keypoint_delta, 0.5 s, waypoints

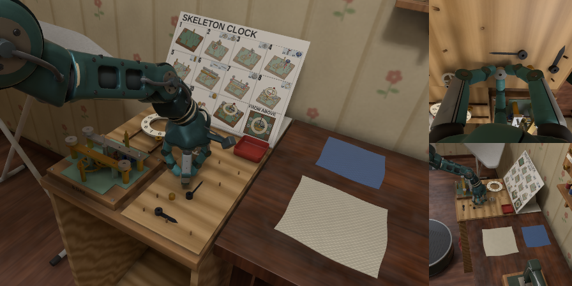R -23 474 540, -1 100 0, -83 -1 -56, 19, tips 0 -18 152, 15 9 153, -15 9 152. Base. Camera 1263, 5 58 81, 100 -9 0

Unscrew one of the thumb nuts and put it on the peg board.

R499506500488500491513501508t500509496i493492495m506493496 B500500500
